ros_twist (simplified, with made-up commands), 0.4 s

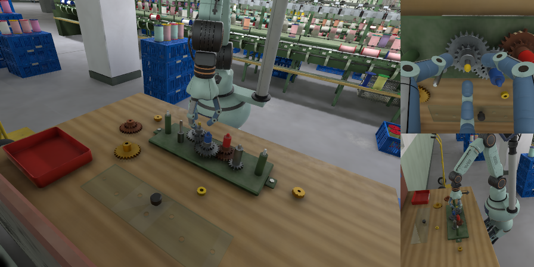R 334 150 105, 0 0 -100, 49 87 0, 45, tips 0 -30 146, 26 15 147, -26 15 147. Base. Camera 841 449 446, -72 -42 -55, -54 84 8

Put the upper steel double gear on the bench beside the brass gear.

twist: {linear: {x: 0.002, y: 0.000, z: -0.054}, angular: {x: 0.00, y: 0.00, z: 0.00}}
gripper: {position: 0.030}
thumb: {thumb_x: 0.000, thumb_y: 0.019, thumb_z: 0.002}
index: {index_x: -0.019, index_y: -0.011, index_z: 0.000}
middle: {middle_x: 0.021, middle_y: -0.013, middle_z: 0.001}
cmd_vel: {linear: {x: 0.000, y: 0.000}, angular: {z: 0.000}}
